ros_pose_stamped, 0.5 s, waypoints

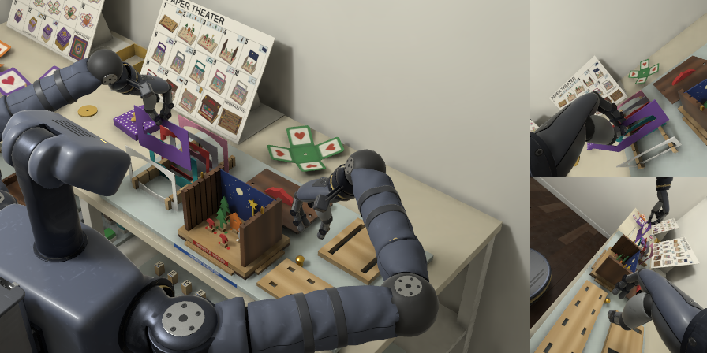R 528 -160 993, 0 0 -100, 13 99 0, 28, tips 15 25 125, 24 68 126, 6 68 125, -10 40 66, -22 39 59. L 604 300 1038, 8 -1 -100, -99 11 -8, 0, tips 15 -41 124, 23 -53 125, 7 -52 125, -10 -41 57, -22 -41 52. Base. Camera -488 -757 2066, 64 45 -62, 57 -82 -1
right_pose: {position: {x: 0.5276, y: -0.1595, z: 0.9934}, orientation: {x: 0.063, y: 0.998, z: -0.002, w: 0.002}}
right_gripper: {position: 0.0285}
right_thumb: {thumb_x: 0.0150, thumb_y: 0.0247, thumb_z: 0.1249}
right_index: {index_x: 0.0240, index_y: 0.0681, index_z: 0.1255}
right_middle: {middle_x: 0.0060, middle_y: 0.0681, middle_z: 0.1254}
right_ring: {ring_x: -0.0098, ring_y: 0.0400, ring_z: 0.0661}
right_little: {little_x: -0.0217, little_y: 0.0393, little_z: 0.0594}
left_pose: {position: {x: 0.6045, y: 0.3004, z: 1.0376}, orientation: {x: -0.665, y: 0.746, z: -0.029, w: 0.028}}
left_gripper: {position: 0.0000}
left_thumb: {thumb_x: 0.0153, thumb_y: -0.0406, thumb_z: 0.1243}
left_index: {index_x: 0.0234, index_y: -0.0532, index_z: 0.1252}
left_middle: {middle_x: 0.0071, middle_y: -0.0523, middle_z: 0.1254}
left_ring: {ring_x: -0.0103, ring_y: -0.0414, ring_z: 0.0569}
left_little: {little_x: -0.0218, little_y: -0.0413, little_z: 0.0517}
base: {forward: 0.0000, left: 0.0000, turn_left: 0.000}

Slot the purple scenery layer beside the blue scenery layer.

right_pose: {position: {x: 0.5277, y: -0.1597, z: 0.9934}, orientation: {x: 0.063, y: 0.998, z: -0.001, w: 0.002}}
right_thumb: {thumb_x: 0.0151, thumb_y: 0.0254, thumb_z: 0.1249}
right_index: {index_x: 0.0240, index_y: 0.0682, index_z: 0.1255}
right_middle: {middle_x: 0.0060, middle_y: 0.0682, middle_z: 0.1254}
right_ring: {ring_x: -0.0099, ring_y: 0.0400, ring_z: 0.0662}
right_little: {little_x: -0.0215, little_y: 0.0393, little_z: 0.0595}
left_pose: {position: {x: 0.5986, y: 0.2055, z: 1.1050}, orientation: {x: -0.665, y: 0.746, z: -0.028, w: 0.027}}
left_thumb: {thumb_x: 0.0163, thumb_y: -0.0549, thumb_z: 0.1191}
left_index: {index_x: 0.0224, index_y: -0.0462, index_z: 0.1220}
left_middle: {middle_x: 0.0056, middle_y: -0.0445, middle_z: 0.1213}
left_ring: {ring_x: -0.0105, ring_y: -0.0416, ring_z: 0.0567}
left_little: {little_x: -0.0215, little_y: -0.0417, little_z: 0.0512}
